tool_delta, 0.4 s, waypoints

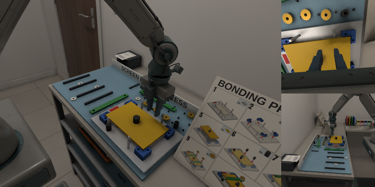R 75 397 464, -1 100 0, 66 0 -75, 28. Base. Camera 1323, 4 58 82, 100 -7 0

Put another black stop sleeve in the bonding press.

R578549519500501502500 B500500500
